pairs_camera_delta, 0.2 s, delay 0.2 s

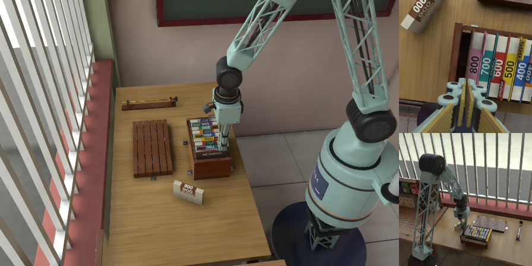R 91 48 1400, -2 72 69, -14 -69 72, 1. Base. Camera 1156, 2 -72 -69

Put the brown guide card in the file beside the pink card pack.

position x=-1 y=+9 z=+9 rotation rx=+0.0 ry=-0.1 rz=+0.1 grip=-1 | base forward=+0 left=+0 turn_left=+0.0
